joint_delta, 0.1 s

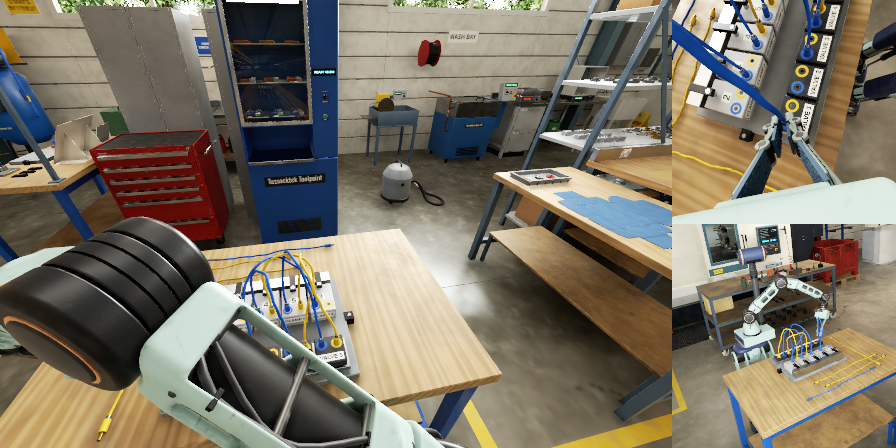R joints -62 44 1 78 -26 75 135, 377 404 121, 26 -41 -87, -87 -48 -3, 9. Torso joints 364. Base. Head -12 33. Camera 7 116 670, 82 -17 -55, -20 -98 0

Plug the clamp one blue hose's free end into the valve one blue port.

R499504499501499498502492 B500500500
